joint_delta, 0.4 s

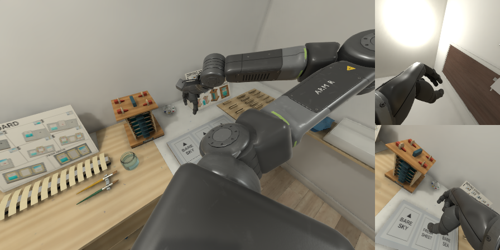R joints 60 134 -61 141 77 -54 56, 219 -480 318, 0 0 -100, 84 -54 0, 40, tips 15 9 124, 15 84 126, 6 44 74, -10 40 66, -22 39 59. L joints -5 21 33 77 -12 51 30, 436 532 205, 98 18 0, -3 15 -99, 13, tips 15 -33 124, 24 -61 126, 6 -61 125, -10 -40 66, -22 -39 60. Torso joints 393. Base. Head -63 46. Camera 24 -72 666, 32 -62 -72, -89 -45 0

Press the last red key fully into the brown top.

done
